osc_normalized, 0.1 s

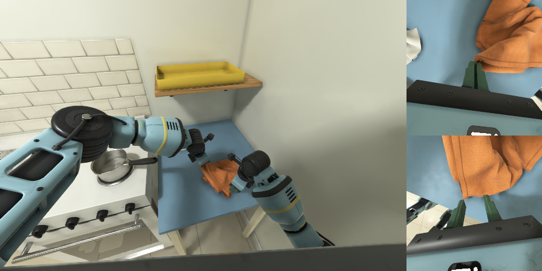R 418 -160 879, 16 17 -97, 75 -66 1, 39. L 540 -16 911, 30 -14 -94, -85 -49 -20, 3. Base. Head -3 40. Camera 102 -4 1448, 76 -4 -64, -5 -100 0

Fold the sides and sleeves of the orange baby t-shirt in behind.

[-0.013, 0.027, -0.006, 0.003, -0.001, -0.031, 0.29, 0.000, 0.000, 0.000, 0.000, 0.000, 0.000, 1.00, 0.000, 0.000, 0.000, 0.000, 0.000]
